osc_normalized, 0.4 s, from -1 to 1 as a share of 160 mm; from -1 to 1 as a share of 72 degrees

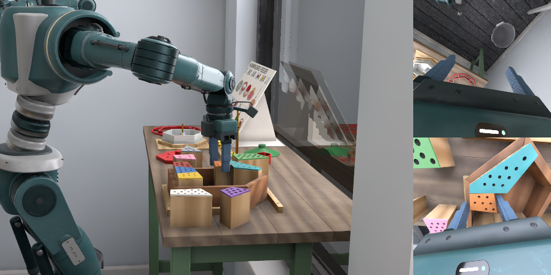R 345 -380 921, 3 1 -100, -10 -99 -2, 59. L 305 484 1105, 0 0 -100, 0 100 0, 110. Base. Camera -463 -1706 1305, 49 85 -20, 87 -50 1

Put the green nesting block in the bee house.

[0.016, 0.012, 0.138, 0.000, 0.000, 0.049, -0.07, 0.000, 0.000, 0.000, 0.000, 0.000, 0.000, -1.00, 0.000, 0.000, 0.000]
